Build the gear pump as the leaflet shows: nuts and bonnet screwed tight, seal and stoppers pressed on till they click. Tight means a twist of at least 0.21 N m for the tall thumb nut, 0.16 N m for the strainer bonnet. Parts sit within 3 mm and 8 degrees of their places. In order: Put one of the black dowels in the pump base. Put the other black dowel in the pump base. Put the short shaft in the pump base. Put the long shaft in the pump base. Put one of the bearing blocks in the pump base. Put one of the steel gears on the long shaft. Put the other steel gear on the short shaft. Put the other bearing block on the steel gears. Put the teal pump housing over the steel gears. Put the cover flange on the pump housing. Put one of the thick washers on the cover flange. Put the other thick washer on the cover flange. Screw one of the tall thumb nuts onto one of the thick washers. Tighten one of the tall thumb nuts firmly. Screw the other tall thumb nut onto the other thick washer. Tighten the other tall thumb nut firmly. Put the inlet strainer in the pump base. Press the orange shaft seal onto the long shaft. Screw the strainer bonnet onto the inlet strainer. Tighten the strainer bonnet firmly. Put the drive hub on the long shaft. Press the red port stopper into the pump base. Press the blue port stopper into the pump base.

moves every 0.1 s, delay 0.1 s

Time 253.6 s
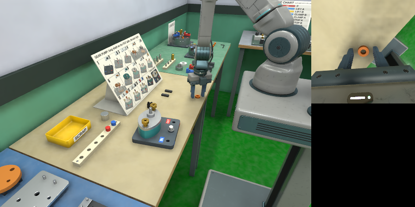C531 R554636490500600500597500526046e561489484

hold
R500500500500500500500
hold
R500500500500500500485
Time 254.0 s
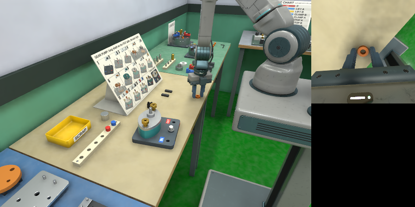C531 R554636490500600500597500525032e561490484

hold
hold
hold
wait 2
R500491500
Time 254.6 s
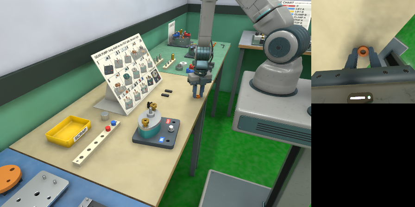C531 R554636490500600500597500525026e561490484

R499480500
R495469495
R488465488
R475470474e480480432
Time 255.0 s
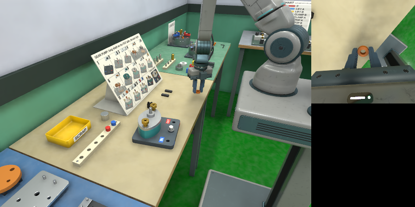C531 R550623486499600500597501525026e559480469

R463478461e476488429
R456484455
R455487454
R455489453
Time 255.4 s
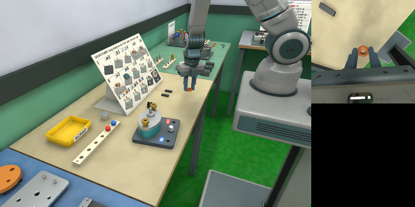C531 R535617470500600500597500525026e550477440

R454489452
R454489452
R454489453
R455489454
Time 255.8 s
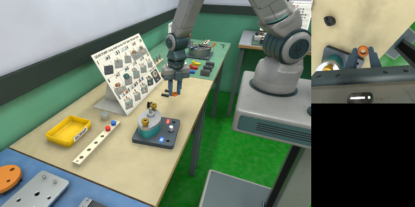C531 R513611448500600500597500525026e548478418

R455489454
R459490457
R463491462
R473493473
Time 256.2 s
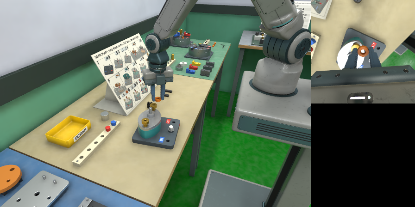C531 R498608432500600500597500525026e548482404

R483496482e499507486
R492498492
hold
hold
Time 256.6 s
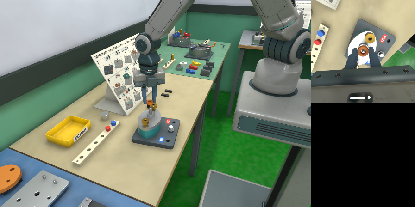C531 R493607428500600500597500525026e548484400

hold
hold
R500500499
R500501498
R501502497
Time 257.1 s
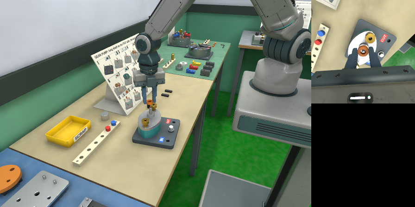C531 R493607427500600500597500525026e548484400

R501503496
R502503495
R502503495
R502503496
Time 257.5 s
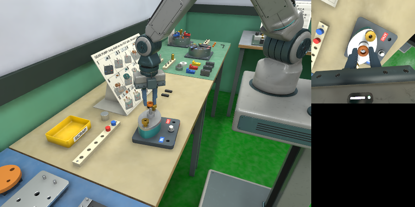C531 R494608425500600500597500525026e548484399

R501504497
R501504497
R501505498
R501506499
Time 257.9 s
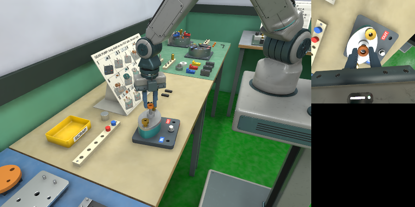C531 R494610424500600500597500525026e547485399

R500506500
R500505500
R500505500
R500505500
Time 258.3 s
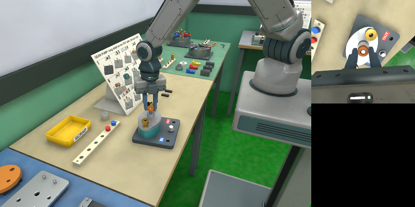C531 R494612424500600500597500525026e546486399

R500506501
R500506501
R500506500
R500505500
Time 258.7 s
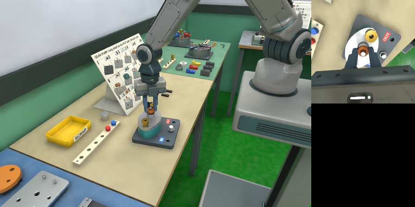C531 R494615424500600500597500525026e544488399

R500505500
R500505500
R500504500
hold
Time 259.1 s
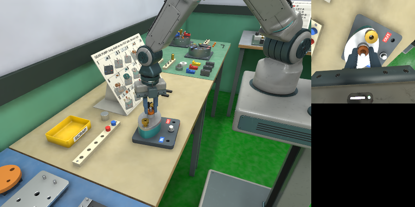C531 R494616424500600500597500525026e544488399

hold
R499500500
hold
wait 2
R500500500
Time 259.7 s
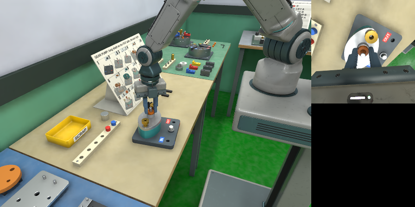C531 R494616424500600500597500525026e544488399

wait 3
R500500500500500500514
R500500500500500500508
hold
hold
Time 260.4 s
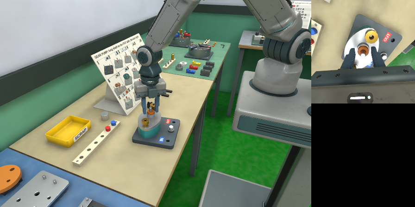C531 R494616424500600500597500525034e544488399

R500498500
R500491500
R498483501
R491476504500502500500
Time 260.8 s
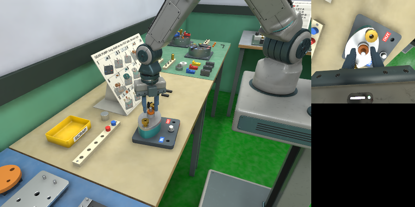C531 R494611424500600500597500525034e546486399

R479476507500506500521
R460488513500512500500
R445503519500517500500
R438512522500521500500
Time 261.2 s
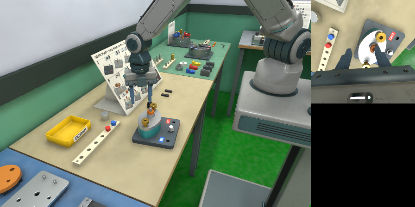C531 R476608430500600500600500506055e540492400

R437513522500523500500
R438512521500522501500
R440515521500520501500e466556520
R449521518500516501500
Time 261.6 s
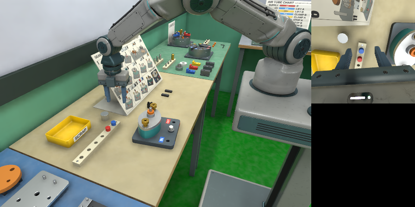C531 R453612438501600500598499479055e525514406

R462527513500511501500
R479526507499506501500
R493521503
R499511500
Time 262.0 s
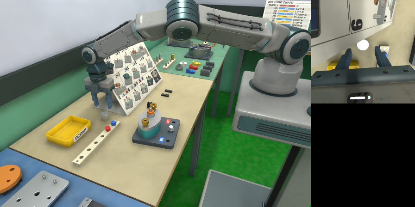C531 R443623442501600499595499468055e518529414

R500504499
hold
hold
R500506500500492501492
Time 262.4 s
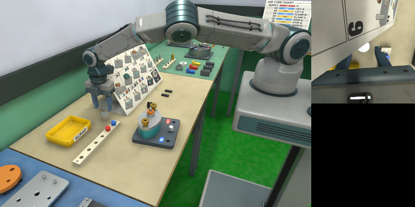C531 R443624442500600499595500468055e518529413

R501513500500485501500
R501520500501484500500
R500522501501487500500
R500519500500492500500
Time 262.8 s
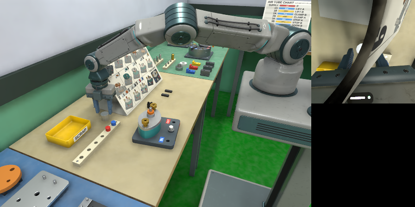C531 R443632442500600500599500490047e518533414

R500513501
R500506500
hold
hold
